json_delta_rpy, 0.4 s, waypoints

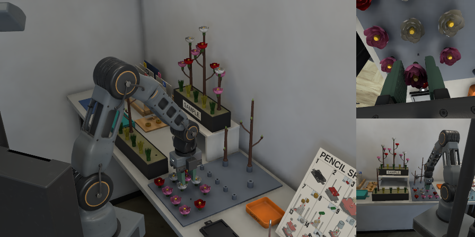R 386 -159 891, 0 0 -100, 80 -60 0, 29. Camera -777 -683 1816, 79 37 -48, 41 -91 -3

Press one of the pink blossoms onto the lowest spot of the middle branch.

{"arm": {"position": {"x": 51.1, "y": 90.8, "z": 111.2}, "rotation": {"roll": -0.1, "pitch": 0.1, "yaw": 0.5}, "grip": 0.28}}
